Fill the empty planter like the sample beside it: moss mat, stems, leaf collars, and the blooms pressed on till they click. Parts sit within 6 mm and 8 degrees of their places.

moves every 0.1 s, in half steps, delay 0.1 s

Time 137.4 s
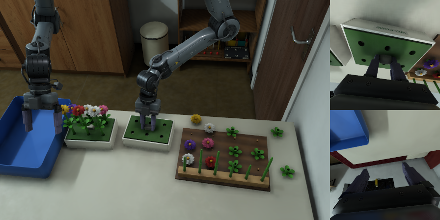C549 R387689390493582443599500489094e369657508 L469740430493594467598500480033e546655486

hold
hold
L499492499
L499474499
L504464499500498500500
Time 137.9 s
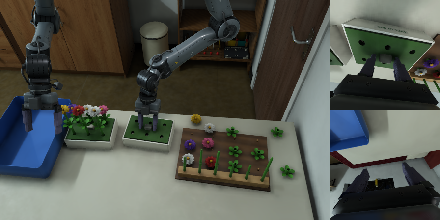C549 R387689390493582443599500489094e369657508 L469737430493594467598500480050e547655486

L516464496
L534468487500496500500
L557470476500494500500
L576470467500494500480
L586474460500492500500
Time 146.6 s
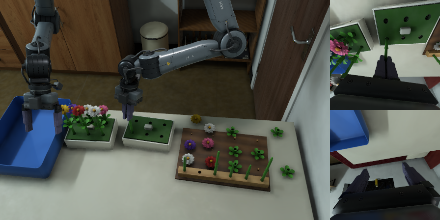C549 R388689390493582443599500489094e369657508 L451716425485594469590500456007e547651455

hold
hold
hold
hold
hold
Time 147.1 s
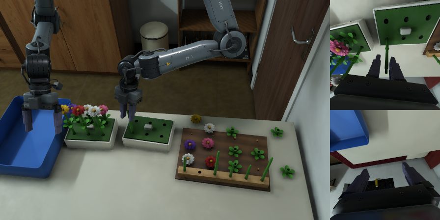C549 R387689391493582443599500489094e369657508 L451716425485594469590500456026e547651455

L503498503
L508490514
L516480529
L526470542500496500500
L534462545500492500500
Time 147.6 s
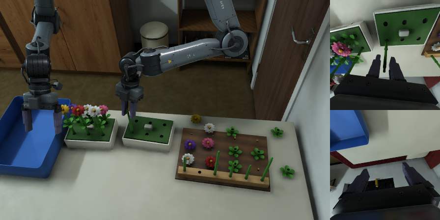C549 R387689390493582443599500489094e369657508 L453714428485594469590500455026e549650456

L543456531500490500500
L552458508500488500500
L560468476500486500500
L566480448500486500503
L571492435500486500500
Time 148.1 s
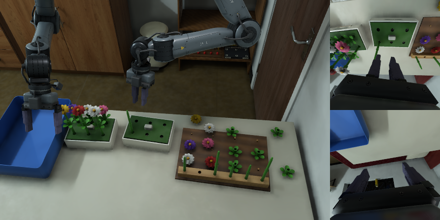C549 R388689390493582443599500489094e369657508 L466703433488594468594500465026e560647466

L574502433500486500500
L577508430500486500500
L578512431499486499500e459516564
L579514436499486499500e464514534
L582516436497486500500
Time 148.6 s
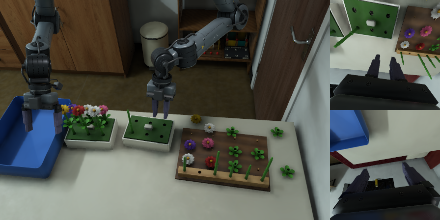C549 R387689391493582443599500489094e369657508 L487704415492594467597500478029e554651494

L582520444500486500500
L583520448500486500500
L583522451500486500500
L589522454499488499500
L590522458499488499500
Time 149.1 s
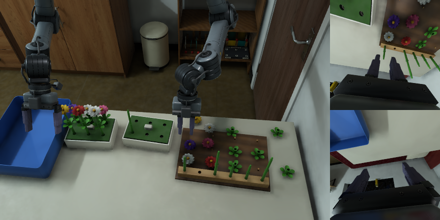C549 R387689391493582443599500489094e369657508 L510709400496594466600500491029e546654497

L589524463500488500500
L574522468500488500500
L559516475500490500500
L536512480
L519506482500498500500
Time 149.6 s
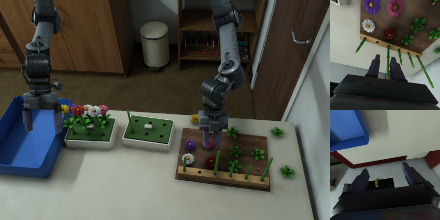C549 R388689391493582443599500489094e369657508 L533716390500594466600500502029e550653491

L506502489
hold
L500502500
hold
L500500500
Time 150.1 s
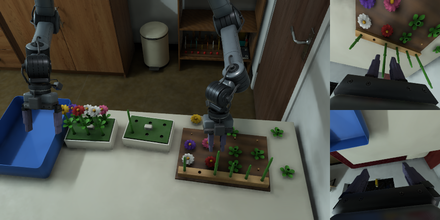C549 R387689391493582443599500489094e369657508 L534716388500594466600500502029e550653489

hold
hold
L500500489
L502502476
L501504466
L501504463
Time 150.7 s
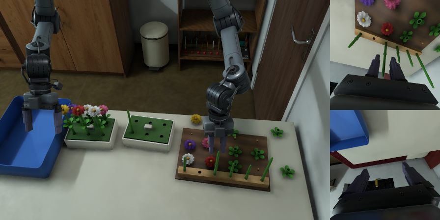C549 R388689391493582443599500489094e369657508 L534717385500594466600500502029e550654487

L501504466
L501504475
L502502487
L500500497
hold
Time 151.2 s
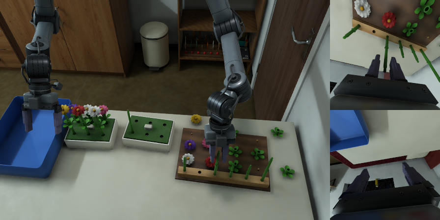C549 R387689390493582443599500489094e369657508 L535718377500594466600500502029e549654480

L500500500499498499478
L500500500
L500500500500500500500
hold
hold
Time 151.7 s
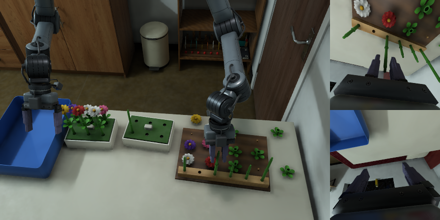C549 R387689391493582443599500489094e369657508 L534718378501594466600500503029e549654480

hold
hold
hold
L500500500500500500497
hold
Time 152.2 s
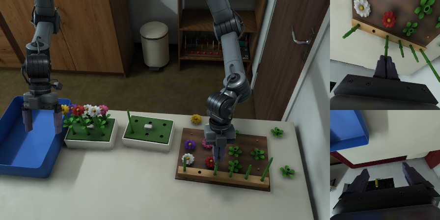C549 R388689390493582443599500489094e369657508 L535718377501594466600500503007e549654480

hold
L500480500
L500460500e489506494
L500456500
L496460501
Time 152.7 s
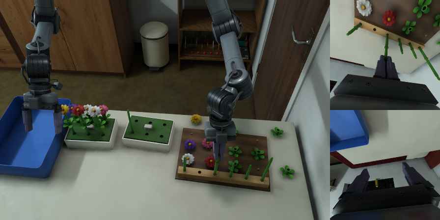C549 R387689390493582443599500489094e369657508 L535712377501594465600500503007e548655479

L481472509500502500500
L463484519500504500500
L438492534503508500500
L418494547501510501500
L409494553500510500500
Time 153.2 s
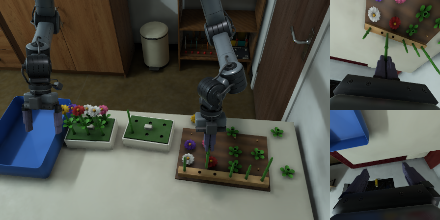C549 R387689390493582443599500489094e369657508 L521706384499594466600500497007e540658483

L409494556500510500500
L409490556500510500500
L411488557500510500500
L412488559500510500500
L412488559500510500500
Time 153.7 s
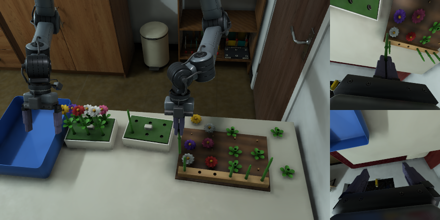C549 R387689391493582443599500489094e369657508 L499703399496594466599500489007e540657491

L412486559500512500500
L415486559501512501500
L418486559501510501500
L422490557500510500500
L438496545499508501500
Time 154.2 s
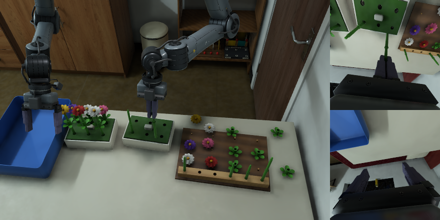C549 R387689391493582443599500489094e369657508 L475699415493594467598500479007e547655487

L455504531501506501500
L474514519501504501500
L490522510
L501516499
L501506499
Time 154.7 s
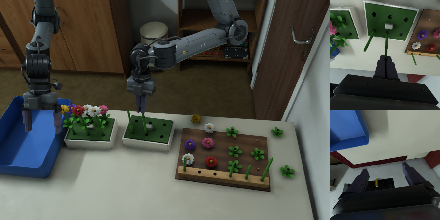C549 R388689390493582443599500489094e369657508 L467702421492594467597500475007e552653474

hold
hold
hold
hold
hold
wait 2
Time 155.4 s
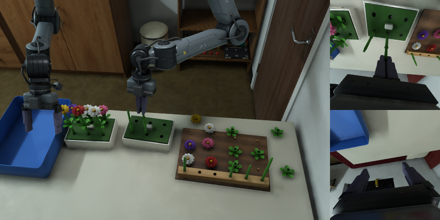C549 R387689391493582443599500489094e369657508 L467703421491594467597500475007e552653474

L500512500
L501522499
L503526497
L501528499e514482451
L500532500
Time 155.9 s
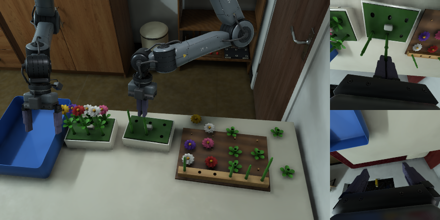C549 R388689391493582443599500489094e369657508 L467708421491594467597500475007e555649465

L500534500
L501532501
L501528501
L500516500
hold
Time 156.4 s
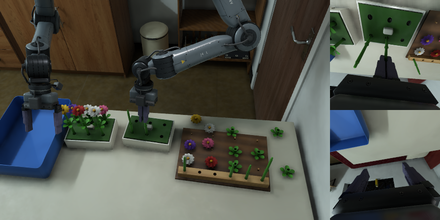C549 R387689390493582443599500489094e369657508 L467716421491594467597500475007e557646456

hold
hold
L500500500500500500520
hold
hold
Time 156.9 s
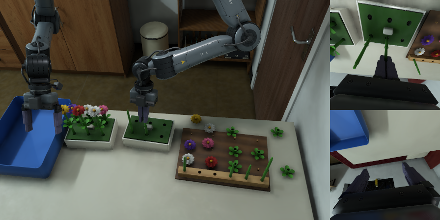C549 R387689390493582443599500489094e369657508 L467716421491594467597500475007e558645455

hold
hold
hold
L500500503
L504490516
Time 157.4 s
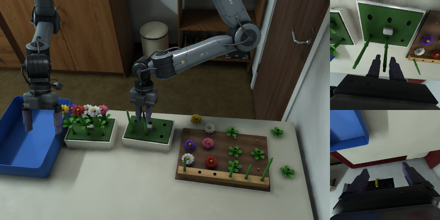C549 R387689390493582443599500489094e369657508 L467716421491594467597500475027e558645455

L509480533
L516470549500496500500
L520460556500490500500
L527458543501488499500
L532462519501488499500
